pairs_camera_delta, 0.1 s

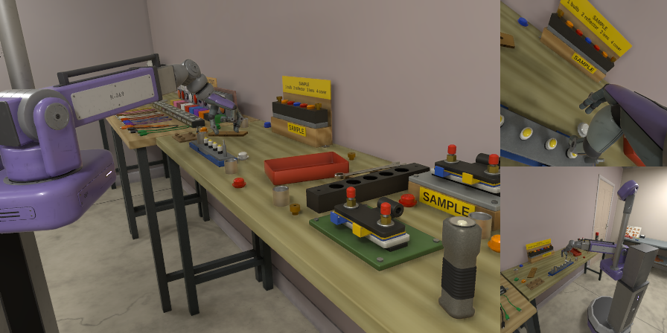R -80 -126 1432, 8 95 30, 96 -15 24, 52, tips 14 14 122, 24 81 123, 6 81 123, -9 32 78, -18 32 70. Base. Camera 387, -8 -95 -29

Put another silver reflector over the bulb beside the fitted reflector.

position x=+33 y=+10 z=-44 rotation rx=-0.2 ry=+3.9 rz=+1.0 grip=+1 thumb thumb_x=+0 thumb_y=-1 thumb_z=+0 index index_x=+0 index_y=+1 index_z=+0 middle middle_x=+0 middle_y=+0 middle_z=+0 ring ring_x=+0 ring_y=+0 ring_z=-1 little little_x=+0 little_y=+0 little_z=+0
